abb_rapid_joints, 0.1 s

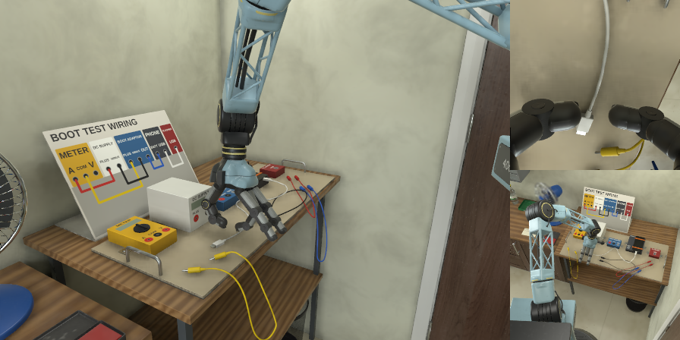R joints -12 60 -39 101 63 50 129, 707 -139 37, 0 17 -98, -98 20 3, 24, tips 0 -25 158, 30 125 157, 0 23 160, -30 125 157. Torso joints 597. Base. Camera 449 605 452, 24 -92 -32, -97 -26 0
MoveAbsJ [-12.1,59.7,-39.1,100.6,62.8,49.9,128.7], vmax, fine, tool0;
g_MoveTo 24.2;
Set_thumb [0.0,-24.8,157.8];
Set_index [30.3,124.6,157.1];
Set_middle [0.0,22.7,159.9];
Set_ring [-30.3,124.6,156.7];
Set_torso [597.2];
Set_base [0.0,0.0,0.0];

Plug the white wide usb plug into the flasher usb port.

MoveAbsJ [-9.8,59.1,-36.9,100.9,67.2,52.0,132.9], vmax, fine, tool0;
g_MoveTo 24.7;
Set_thumb [0.0,-24.7,157.9];
Set_index [30.3,124.4,156.4];
Set_middle [0.0,23.0,159.9];
Set_ring [-30.3,124.7,156.5];
Set_base [0.2,0.0,0.0];
